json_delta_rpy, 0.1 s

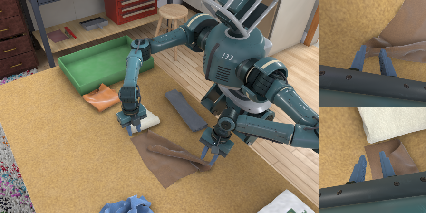R 528 8 56, -6 0 -100, -100 0 6, 30. L 356 289 70, 22 -7 -97, 39 -91 15, 30. Base. Camera 871 787 999, -37 -62 -69, -86 51 1

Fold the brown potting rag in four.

{"left": {"position": {"x": 8.6, "y": -0.4, "z": 1.7}, "rotation": {"roll": -0.4, "pitch": 1.2, "yaw": 3.4}}}
